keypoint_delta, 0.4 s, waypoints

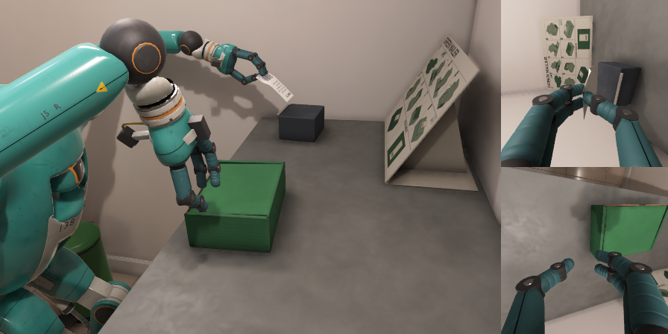R -90 297 530, 20 94 28, 15 -31 94, 30, tips 0 -24 146, 12 23 146, -12 22 146. L 11 281 1170, 87 37 -33, -34 93 15, 0, tips 0 5 143, 12 -6 146, -12 -5 146. Base. Camera 1321, -3 44 90, 100 7 0

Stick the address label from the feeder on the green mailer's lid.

R500500500501498504500501496t500500500i500500500m500500500 L525502399506491506505491506t500475485i500524486m500524486 B500500500
